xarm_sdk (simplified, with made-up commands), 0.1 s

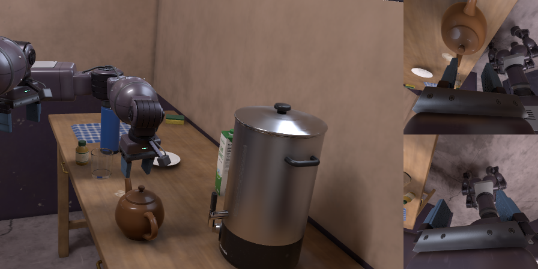R 452 83 1108, 0 0 -100, 0 -100 0, 94. L 743 188 1005, -18 15 -97, -60 -80 -1, 50. Camera 1237 -794 1506, -29 90 -33, 93 34 10
right.set_servo_cartesian([452.1, 82.9, 1108.4, 180.0, 0.1, 0.0])
right.set_gripper_position(850)
left.set_servo_cartesian([742.7, 187.8, 1004.8, -179.5, 13.4, -36.7])
left.set_gripper_position(449)

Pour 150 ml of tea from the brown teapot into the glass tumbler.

right.set_servo_cartesian([451.4, 82.9, 1109.0, 180.0, 0.1, 0.0])
left.set_servo_cartesian([779.3, 169.6, 975.9, -179.6, 14.3, -40.2])
